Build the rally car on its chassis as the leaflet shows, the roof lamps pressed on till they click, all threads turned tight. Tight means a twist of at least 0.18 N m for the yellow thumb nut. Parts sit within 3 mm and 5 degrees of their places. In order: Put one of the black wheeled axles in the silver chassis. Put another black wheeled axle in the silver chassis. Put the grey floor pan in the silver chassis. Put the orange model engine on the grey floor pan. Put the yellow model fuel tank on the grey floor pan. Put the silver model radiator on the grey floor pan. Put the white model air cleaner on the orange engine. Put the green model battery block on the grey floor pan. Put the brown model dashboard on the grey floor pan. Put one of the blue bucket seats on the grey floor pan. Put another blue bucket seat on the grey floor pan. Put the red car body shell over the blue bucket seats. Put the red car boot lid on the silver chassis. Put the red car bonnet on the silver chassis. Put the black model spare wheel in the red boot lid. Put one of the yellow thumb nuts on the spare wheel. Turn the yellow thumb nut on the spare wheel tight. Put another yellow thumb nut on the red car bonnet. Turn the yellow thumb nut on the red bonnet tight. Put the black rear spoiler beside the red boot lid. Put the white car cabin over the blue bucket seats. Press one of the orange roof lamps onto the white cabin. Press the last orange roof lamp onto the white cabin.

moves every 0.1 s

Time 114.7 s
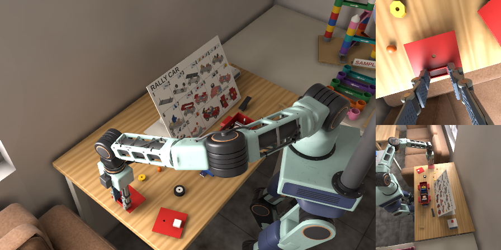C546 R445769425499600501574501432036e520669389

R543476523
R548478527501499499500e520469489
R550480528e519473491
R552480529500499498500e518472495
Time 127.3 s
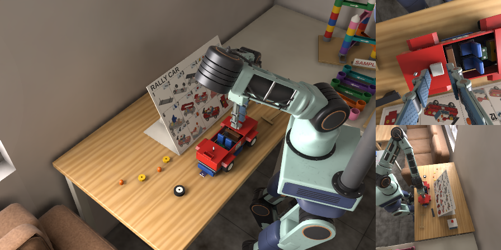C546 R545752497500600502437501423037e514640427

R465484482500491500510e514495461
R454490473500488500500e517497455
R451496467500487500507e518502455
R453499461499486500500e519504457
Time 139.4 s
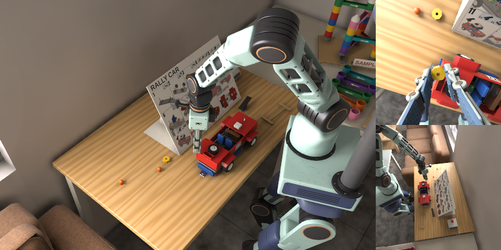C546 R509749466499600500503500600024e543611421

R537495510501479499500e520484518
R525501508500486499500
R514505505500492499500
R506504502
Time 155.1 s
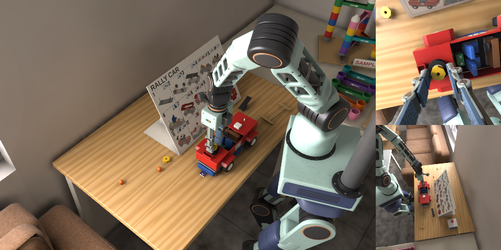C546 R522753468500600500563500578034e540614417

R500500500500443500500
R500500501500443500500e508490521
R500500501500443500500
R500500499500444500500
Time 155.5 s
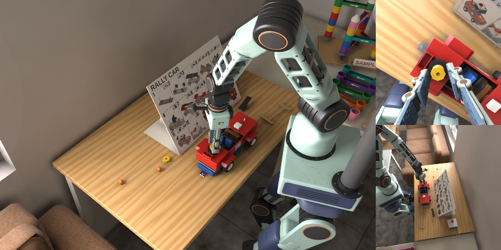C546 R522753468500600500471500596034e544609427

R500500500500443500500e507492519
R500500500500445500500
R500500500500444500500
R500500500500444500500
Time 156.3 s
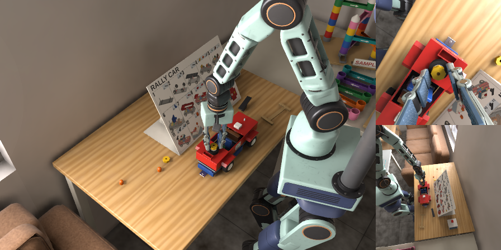C546 R522754469501600500402501479034e549604442

R500500500500490500500
hold
hold
hold
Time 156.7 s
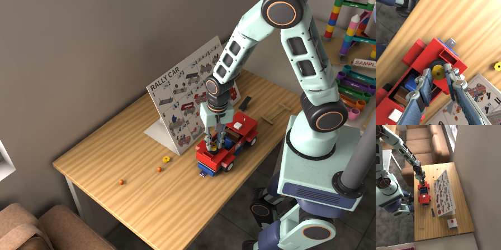C546 R522754468501600500404501473024e550604442

hold
R500500500500504500491
R500500500500521500500
R500500500500540500500e495503487
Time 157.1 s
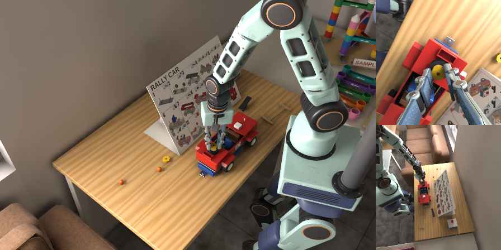C546 R522754469501600500400501495024e549605442

R500500500500550500500
R500500500500555500500
R500500500500557500500e493506481
R500500500500557500500
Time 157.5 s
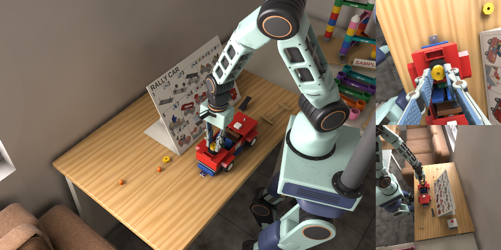C546 R522754469501600500421500562024e546606434

R500500500500557500500
R500500500500556500500e492508478
R500500500500555500500
R500500500500556500500
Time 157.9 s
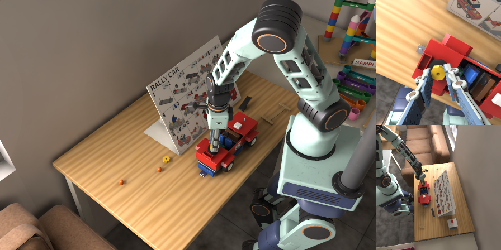C546 R522753468500600500505500600024e543610426

R500500500500557500500e492512476
R500500500500557499500
R500500500500556499500
R500500500500556500500e492515477
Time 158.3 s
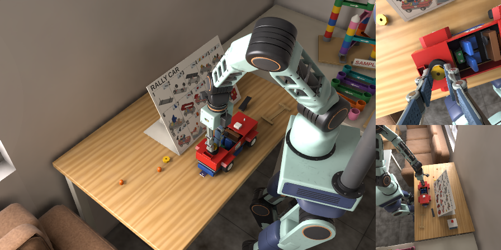C546 R521753469500600500572500569024e539615416

R500500500500556500500
R500500500500556500500
R500500500500556500500e493517479
R500500500500556500500
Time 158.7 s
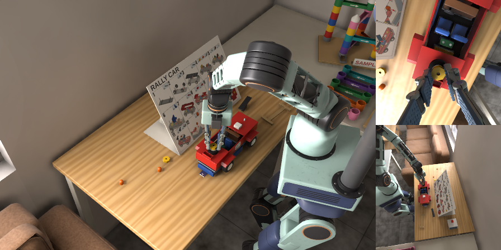C546 R521753468500600500598500481024e536622407

R500500500500555500500e494517482
R500500500500556500500
R500500500500556500500
R501500500500556500500e495517486
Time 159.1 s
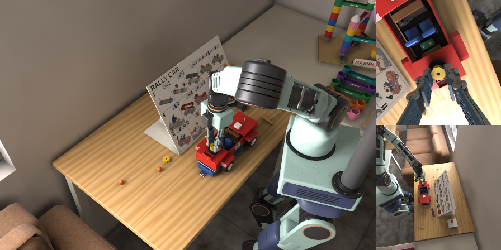C546 R521753468500600500551501414024e533629400

R501500500500557500500
R501500500500556499500e495517488
R500500500500557499500
R500500500500557500500e496516488
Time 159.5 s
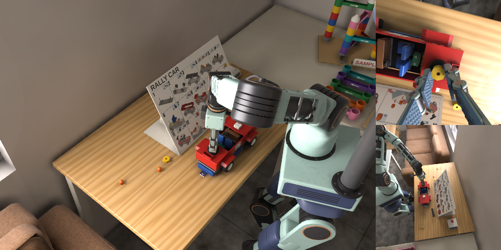C546 R521753468500600501469501405024e531636394

R500500500500557500500
R500500500500556500500e496514492
R500500500500553500500
R500500500500547500500e498511494
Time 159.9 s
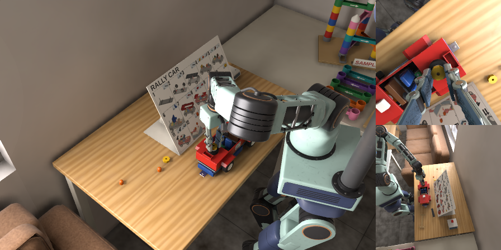C546 R521753468500600501409500458024e530642391

R500500500500529500500
hold
hold
hold
R500500500500500500510
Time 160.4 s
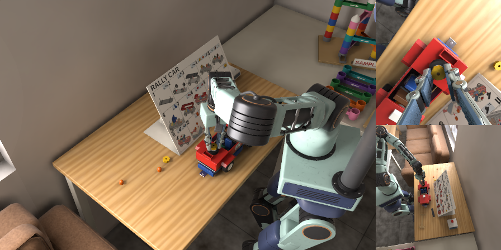C546 R521753468500600501403500474024e529644390

hold
hold
hold
R500500500500493500500
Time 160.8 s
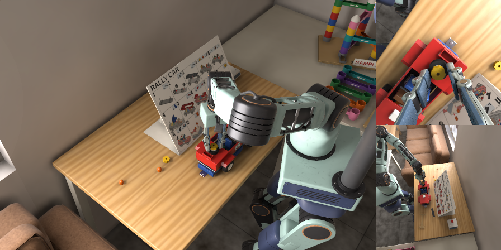C546 R521753468500600501403500474034e529644390

R500500500500481500500
R500500500500466500500e501494504
R500500500500453500500
R500500500500446500500e503488508
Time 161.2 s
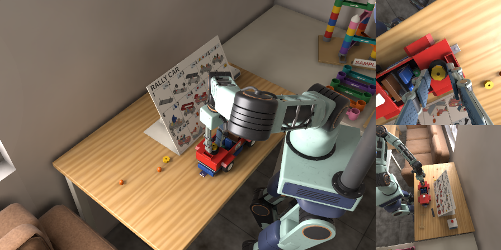C546 R521753468500600501426500433034e530641392

R500499500500444500500
R500499500500444500500e504486509
R499500500500444500500
R500500500500444500500e503486510
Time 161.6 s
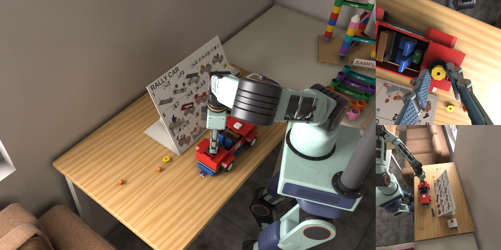C546 R521753468500600501502501400034e532634396

R500500500500444500500
R500500500500443500500e504485512
R500500500500444500500
R501500500500444500500e506484514
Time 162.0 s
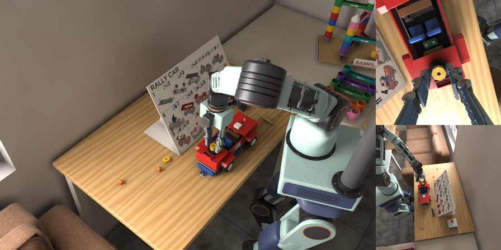C546 R521753468500600500577500436034e534628401

R501500500500445500500
R500500500500443500500e506484516
R500500500500443500500
R500500500500443500500e506485518
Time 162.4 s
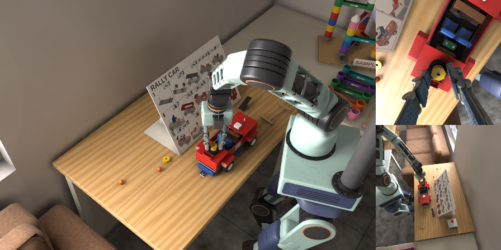C546 R521753468500600500599500516034e537620409

R500500500500445500500
R500500500500445500500
R500500500500444500500e508487520
R500500500500443500500
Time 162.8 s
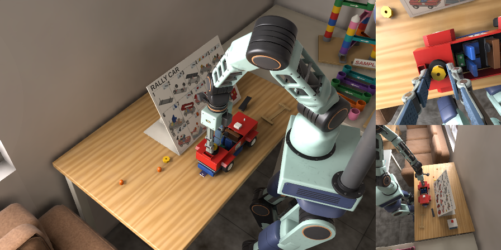C546 R521754469500600500553500585034e540614418

R500500500500445500500
R500500501500444500500e507489520
R500500500500443500500
R500500499500443500500
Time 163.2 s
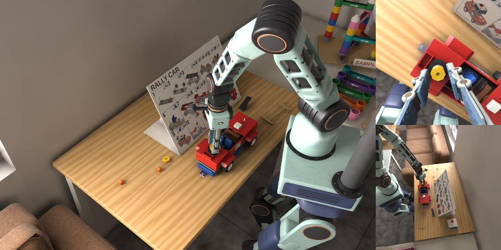C546 R522754468500600500472500596034e543609427

R500499500500444500500e507492519
R500500500500445500500
R500500500500444500500
R500500500500445500500e506495516
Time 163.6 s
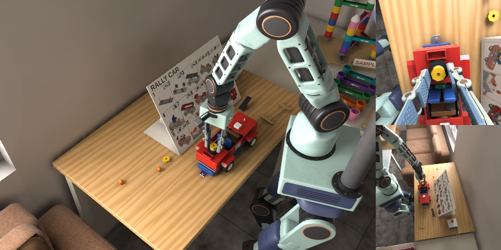C546 R522754468501600500409501543034e547606436

R500500500500446500500
R500500500500456500500
R500500501500472500500
R501500500500485500484
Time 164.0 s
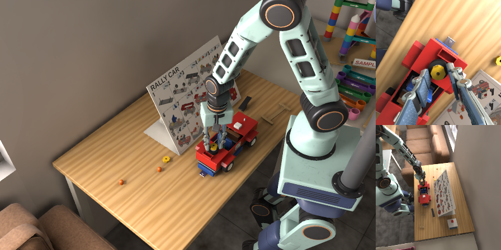C546 R522754469501600500402501479034e549605441

hold
hold
hold
hold
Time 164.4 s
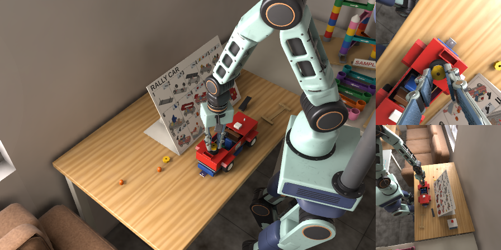C546 R522754468501600500403501474024e549605442

hold
R500500500500511500491
R500500500500531500500e496502489
R500500500500546500500
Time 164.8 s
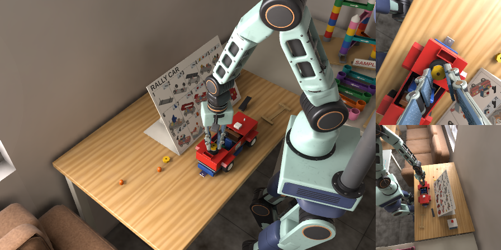C546 R522754469501600500400501496024e548605440

R500500500500552500500
R500500500500556500500e493506480
R500500500500556500500
R500500500500555500500
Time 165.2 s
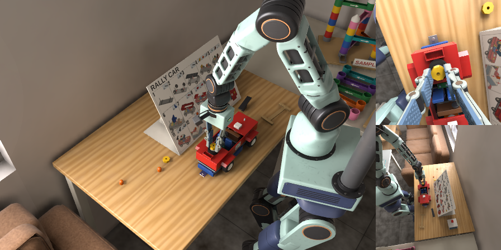C546 R522754469500600500429500570024e545607432

R500500500500556500500e492508478
R499500500500557500500
R499500500500557500500
R500500500500556500500e492512477
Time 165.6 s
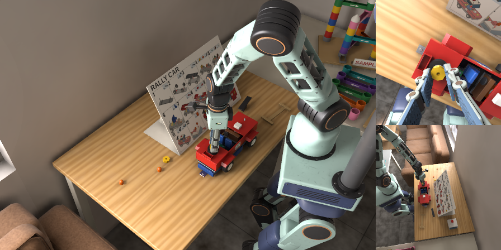C546 R522754469500600500506500600024e542611423

R500500500500557500500
R500500500500557500500
R500500500500556500500e492515477
R500500500500557500500
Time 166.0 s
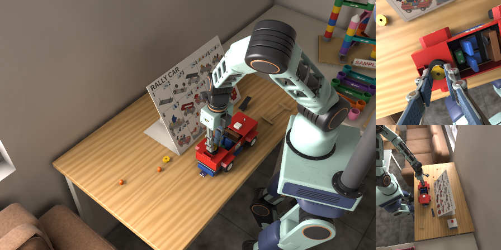C546 R521754468500600500579500561024e538617413

R500500500500556500500e493517479
R500500500500556500500
R500500500500556500500e493517482
R500500500500555500500
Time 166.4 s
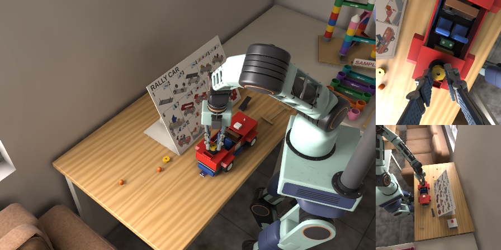C546 R521754468500600500598500481024e535624405

R500500500500556500500e494517484
R501500500500557500500
R501500500500556500500e495517486
R501500500500557500500
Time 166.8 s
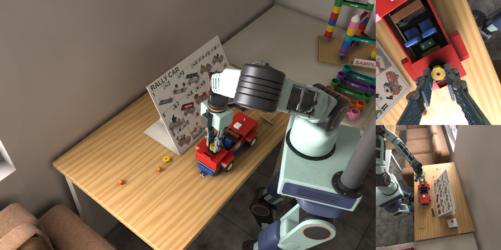C546 R521754468500600500551501414024e532631398

R500500500500557500500e496516488
R500500500500556500500
R500500500500556500500e496515489
R500500500500555500500
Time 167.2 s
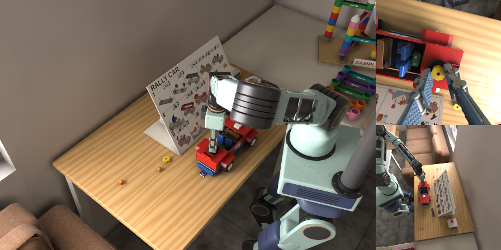C546 R521753468500600501468501405024e531638394

R500500500500556500500e497514491
R500500500500556500500
R500500500500552500500e497513493
R500500500499539500500
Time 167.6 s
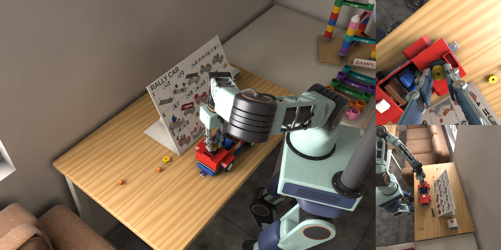C546 R521753469500600501409500459024e529643390

R500500500500518500500
hold
hold
R500500500500500500510
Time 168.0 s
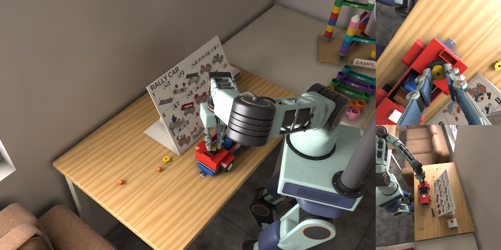C546 R521753469500600501403500474024e529644390

hold
hold
hold
R500500500500496500500
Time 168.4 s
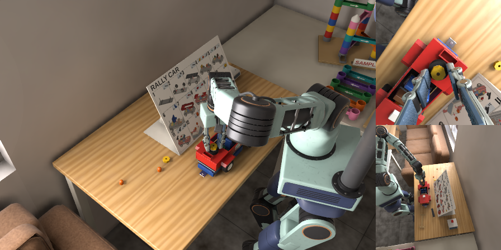C546 R521753468500600501403500474034e529644390

R500500500500478500500
R500500500500458500500e502492505
R500499500500447500500
R500499500500444500500e503488507
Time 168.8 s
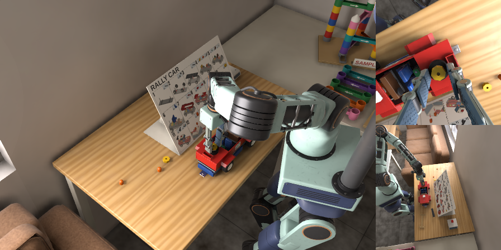C546 R521753468500600501430500429034e530641392

R500500500500444500500
R500501500500444500500e503487509
R500500500500443500500
R500500500500444500500e504486510
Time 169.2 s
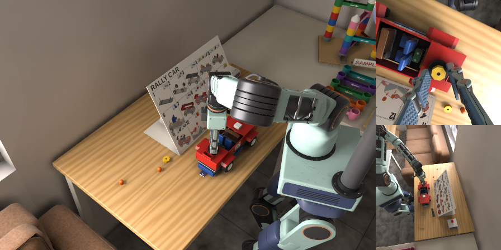C546 R521754469500600500507500400034e531635396

R500500500500443500500
R500500500500446500500e504486511
R500499500500453500500
R500499500500464500484
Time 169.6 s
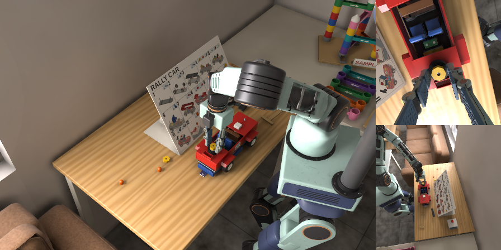C546 R521753469500600500576500436034e533629401

R500500500500480500500
hold
hold
hold
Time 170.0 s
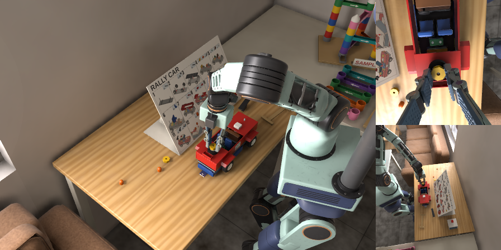C546 R521753469500600500587500450024e534627402

R500500500500500500491
R500500500500503500500e498504496
R500500500500518500500e497508492
R500500500500535500500
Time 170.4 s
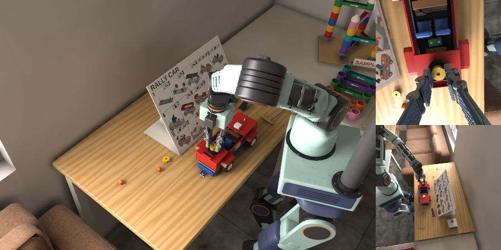C546 R521753469500600500580500440024e533628401

R500500500500547500500
R500500500500554500500e495516486
R500500500500557500500
R500500500500556500500e496516488
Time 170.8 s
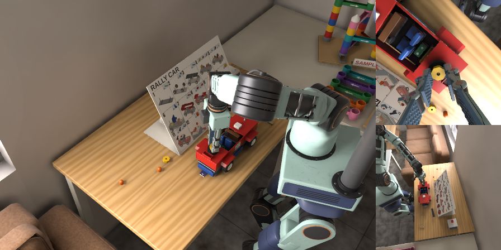C546 R521753469500600501516501401024e531634396

R500500500500551500500
R500500500500542500500
R500500500500525500500
hold
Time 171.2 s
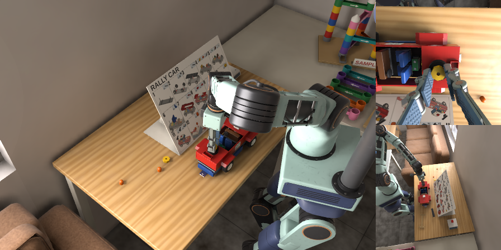C546 R521753468500600501457501410024e531638393

R500500500500502500500
hold
hold
R500500500500508500500e499505497
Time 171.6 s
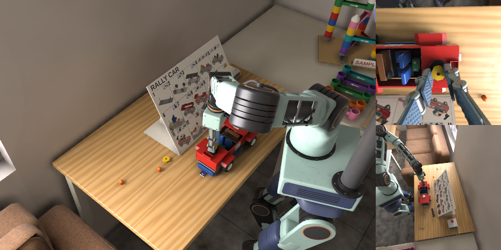C546 R521753468500600501455501411024e530638393

R500500500500517500500
R499500500500523500500
R499500500500526500500
R500500500500525500500e498507496
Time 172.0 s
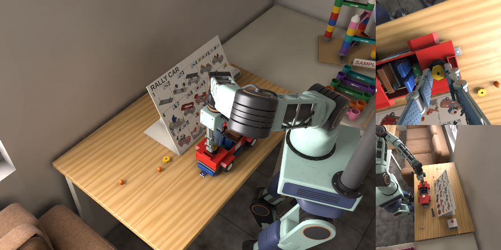C546 R521753469500600501429500430026e530641392

R500500499500522500500
R500500500500513500500
hold
R499500500
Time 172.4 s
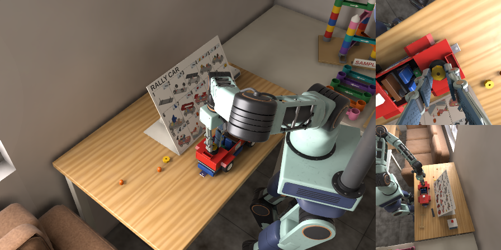C546 R521753469500600501419501441026e529642391

hold
R499500500500501500510
R499500500500501500507
R500500500
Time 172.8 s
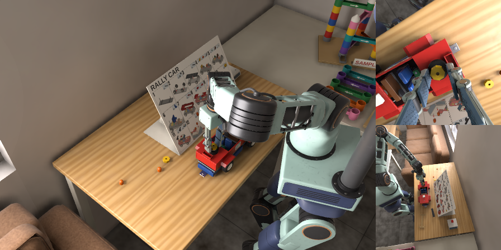C546 R521753469500600501419500442033e529642391

hold
R500499500
R500491500
R499484500500498500500
R493483501500489500500
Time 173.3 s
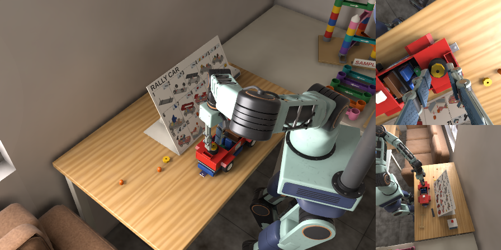C546 R521750469500600501419500441033e531640390

R486487502500478500503e504493502
R480492502500470500500e501494504
R478497502500467500504e498494507
R478502503500466500500e495495511
